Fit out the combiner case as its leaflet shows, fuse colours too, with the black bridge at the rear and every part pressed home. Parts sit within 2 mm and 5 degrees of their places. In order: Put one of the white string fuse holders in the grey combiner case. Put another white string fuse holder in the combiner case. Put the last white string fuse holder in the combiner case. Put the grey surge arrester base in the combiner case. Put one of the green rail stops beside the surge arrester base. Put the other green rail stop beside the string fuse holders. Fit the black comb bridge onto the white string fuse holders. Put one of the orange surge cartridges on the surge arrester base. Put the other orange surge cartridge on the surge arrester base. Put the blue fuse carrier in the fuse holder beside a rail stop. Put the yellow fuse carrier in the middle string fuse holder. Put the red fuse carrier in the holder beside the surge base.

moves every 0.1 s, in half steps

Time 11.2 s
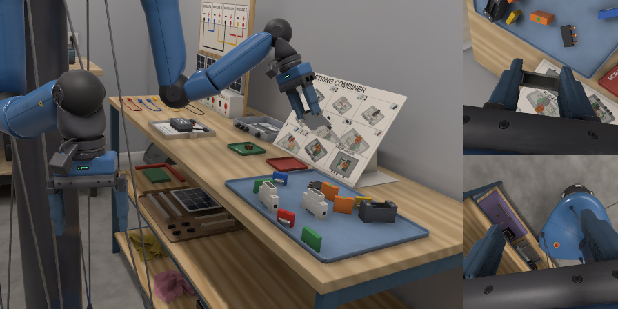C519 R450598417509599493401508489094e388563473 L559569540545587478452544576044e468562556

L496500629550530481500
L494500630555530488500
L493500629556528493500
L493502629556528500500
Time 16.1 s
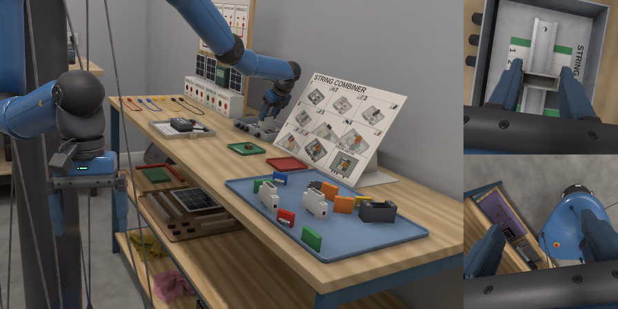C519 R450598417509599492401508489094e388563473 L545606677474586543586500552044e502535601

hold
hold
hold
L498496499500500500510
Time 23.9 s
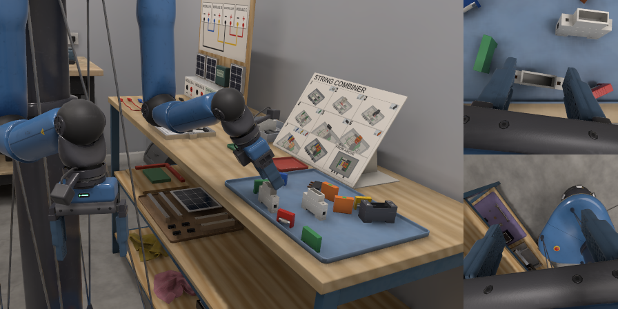C519 R450610417509599492401508489094e388575473 L536604500553582520536500407058e458575550

L512524504
L508518503
L503510502
hold
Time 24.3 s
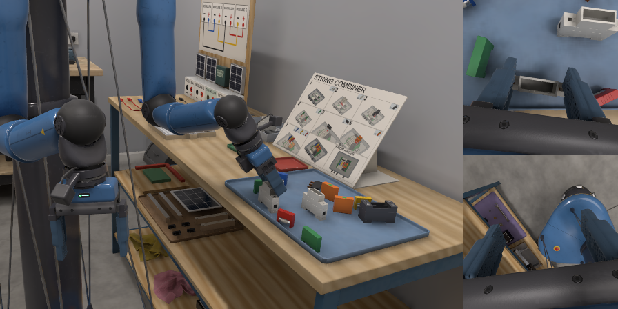C519 R450610417509599492401508489094e388575473 L537607501553582520536500407058e457575550

hold
L500500500500500500475
hold
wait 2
L500498500
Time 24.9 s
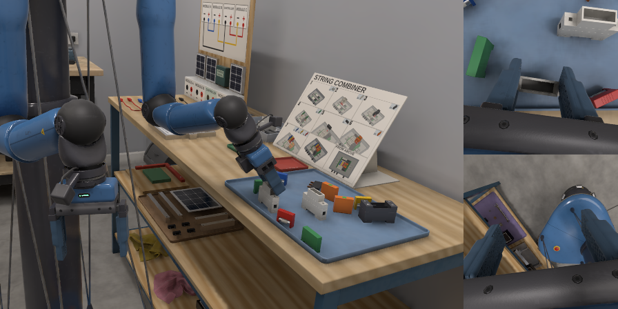C519 R450610417509599492401508489094e388575473 L537607501553582520536500407045e457575550

hold
hold
hold
L500486500
L500468500
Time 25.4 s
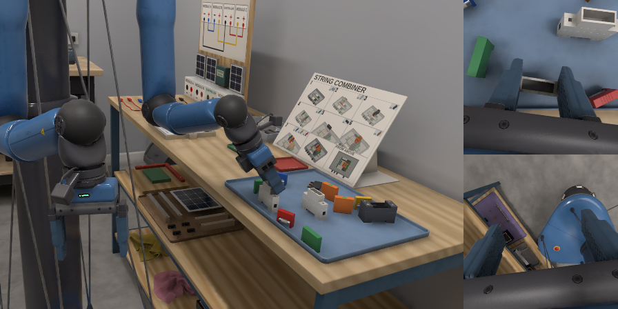C519 R450610417509599492401508489094e388575473 L537606501553582520536500407044e458575550

L500448500
L500432503
L500428513501496498500
L500436526501492498500
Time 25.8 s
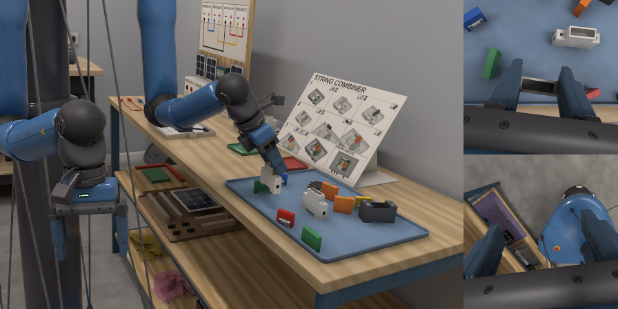C519 R450610417509599492401508489094e388575473 L537593502553582521537500407044e460575548

L500454548500488500500
L502472572500482500500
L503484596500474500500
L504490615500468500500
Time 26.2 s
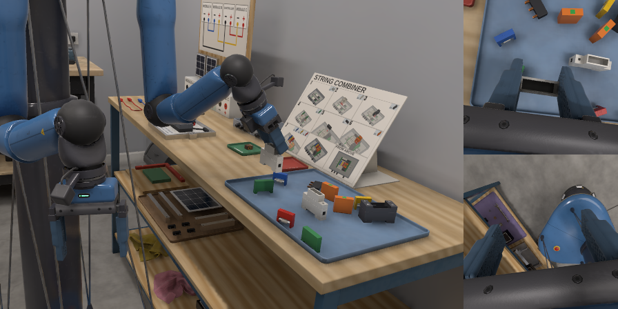C519 R450610417509599493401508489094e388575473 L537585517550582528549499413044e458575551

L504494625500468500500
L503496626503466500500
L503496626503466500500
L503496626500466500500
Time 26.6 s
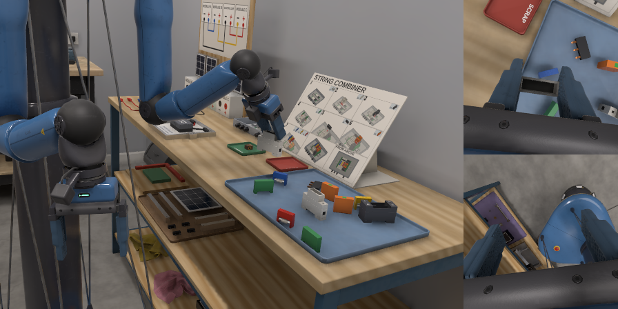C519 R450610417509599492401508489094e388575473 L538584544542582539569500428044e453575556

L501498628500466500500
L501498628503466500500
L503498626503466500500
L503498626501466498500
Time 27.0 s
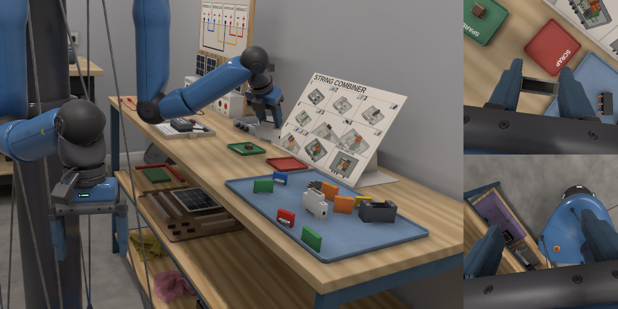C519 R450610417509599493401508489094e388575473 L538584572530582548585500448044e452575557

L503498626501466498500
L503498626502466501500
L504498625502466501500
L504500625503466500500
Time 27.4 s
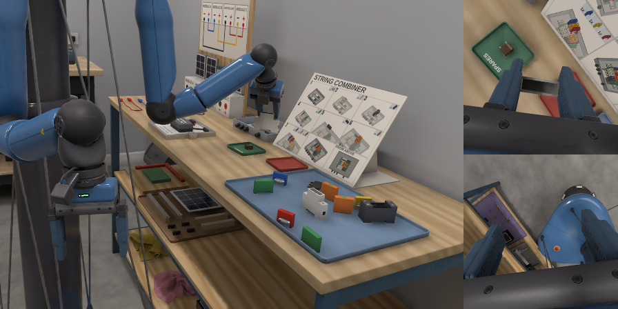C519 R450610417509599493401508489094e388575473 L538584600517582554596500471044e460575558

L502500624501466498500
L501500625500466500500
L501500625500466500500
L504500625503466500500
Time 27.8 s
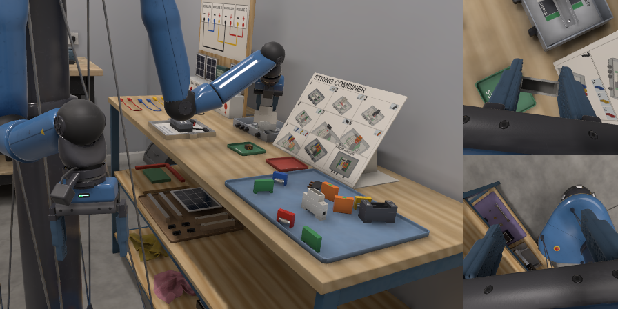C519 R450610417509599493401508489094e388575473 L538584627502583556600500496044e472573565

L504500625503466500500
L504500625500466500500
L502502624500466500500
L503502622501468498500
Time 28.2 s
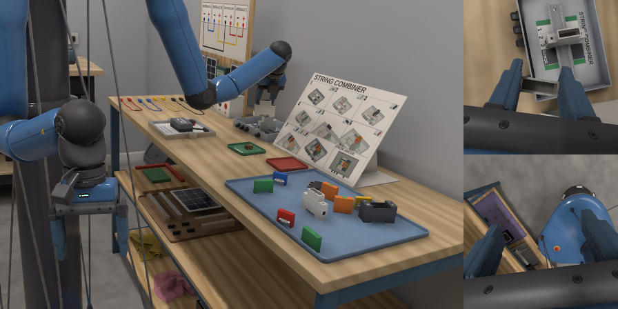C519 R450610417509599493401508489094e388575473 L538585654487582555597500522044e485566579

L503502616501470498500
L503504609500470500500
L504506592500474500500
L505510575501478498500
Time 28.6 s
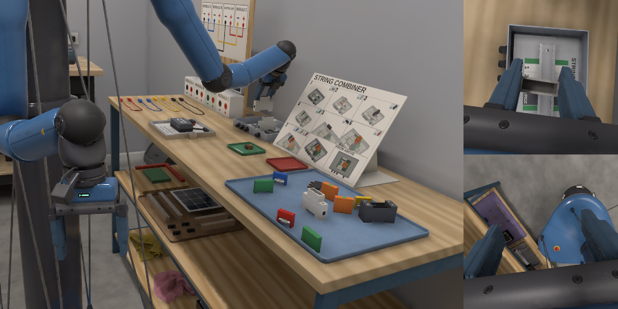C519 R450610417509599492401508489094e388575473 L538586678475582551590501543044e495555595

L506526551501484498500
L508540529501490498500
L511552509
L511556496500498500500
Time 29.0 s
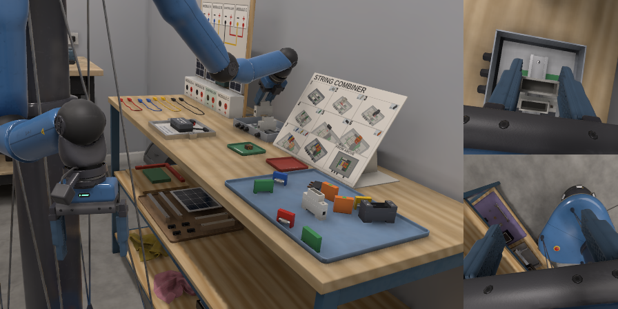C519 R450610417509599492401508489094e388575473 L539594685471582549586500551044e499549601

L509546489
L507532491
L505522494
L502512497
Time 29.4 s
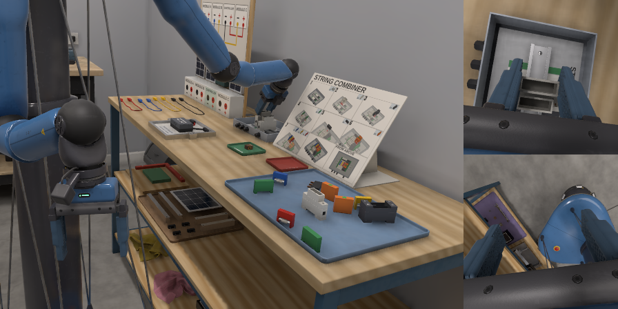C519 R450610417509599492401508489094e388575473 L541603683471582549586500552044e500549601

hold
hold
hold
L501502496502500501500
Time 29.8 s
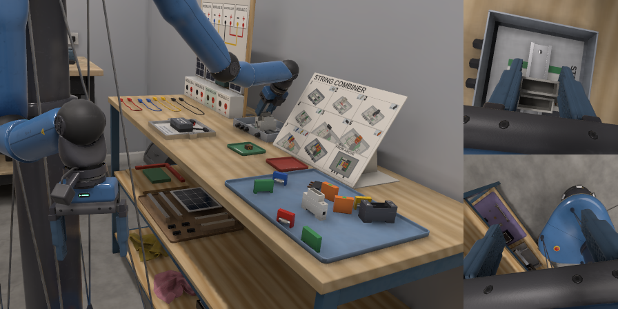C519 R450610417509599492401508489094e388575473 L541603683471582549586500552044e500549600

L502506494
L501510496
L501512498
L500514500
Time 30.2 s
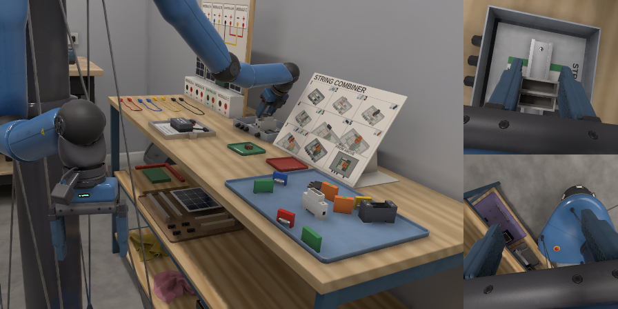C519 R450610417509599493401508489094e388575473 L541605682470582550586500551044e500549600

L498516499
L498522499497500500500
L498528499
L498530499
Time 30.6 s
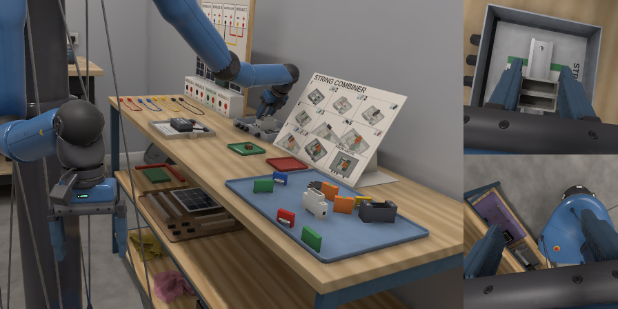C519 R449610417509599493401508489094e388575473 L541606682470582550586500551044e501548600

L498532499494500501500
L498532499
L498530499
L498522499499500502500
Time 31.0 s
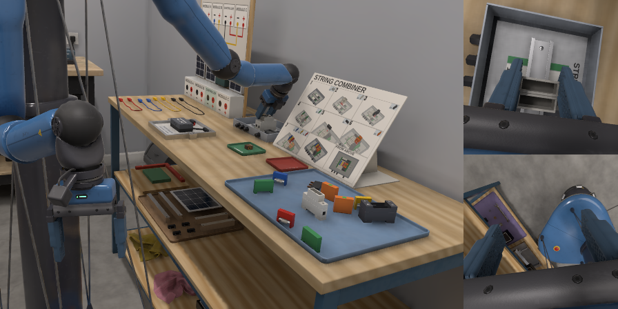C519 R449611416509599493401508489094e388575473 L541606682471582549586500551044e501547601

L498510499
L498502499500500500500
L498494499
hold
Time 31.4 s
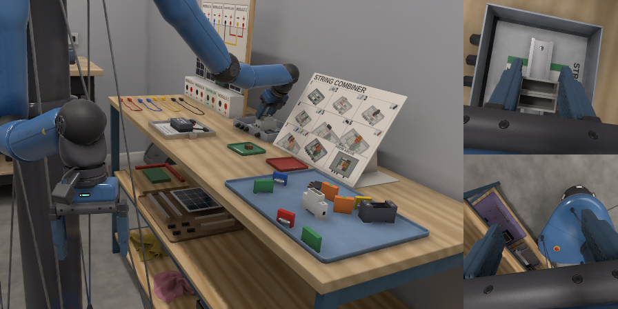C519 R450610417508599492401508489094e388575473 L541606682471582549586500551044e500549600

L498492499
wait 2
L500496497500500500510
hold
L500498500
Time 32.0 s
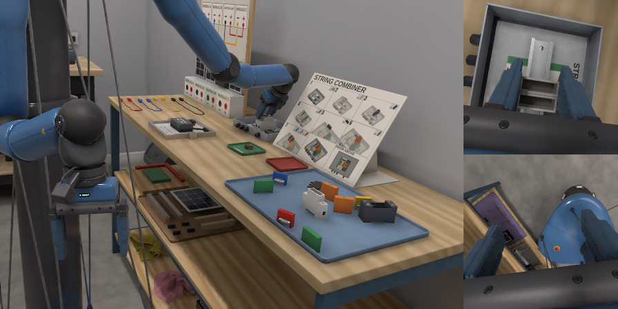C519 R450610417509599492401508489094e388575472 L541606682470582549586500551044e500549600

hold
hold
hold
hold
hold
